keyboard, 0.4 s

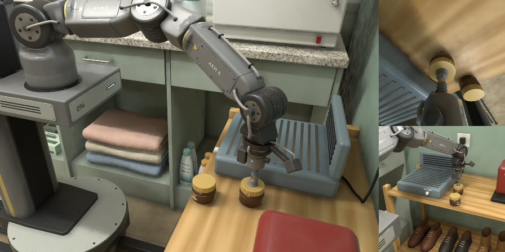R 150 473 565, 0 100 0, -63 0 -78, 0. Camera 523, 0 49 87, 100 -1 0

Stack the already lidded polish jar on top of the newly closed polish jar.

> a15 r38 w1
